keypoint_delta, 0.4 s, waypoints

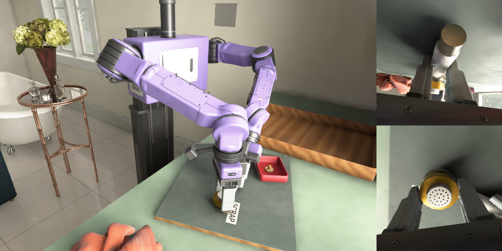R 97 444 498, 1 100 0, -11 0 99, 54. L 144 464 586, -32 74 -59, 88 0 -47, 23. Base. Camera 497, 0 43 90, 100 -1 0

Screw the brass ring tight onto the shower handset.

R500500501439500534560500463 L500500500493499503507500496
